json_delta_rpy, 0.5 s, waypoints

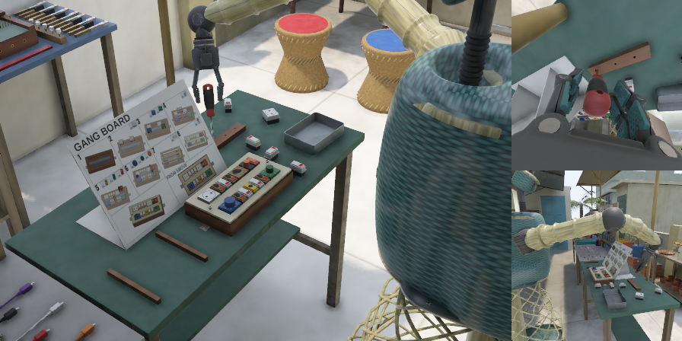R 842 -287 949, -26 36 -89, -80 -61 -1, 56. Base. Camera -110 1146 1905, 39 -71 -59, -88 -47 -2

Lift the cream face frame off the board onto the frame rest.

{"arm": {"position": {"x": 12.4, "y": -18.7, "z": 66.2}, "rotation": {"roll": -0.6, "pitch": -0.3, "yaw": -1.0}, "grip": 0.37}, "base": {"forward": 0.1, "left": 0.0, "turn_left": 0.0}}
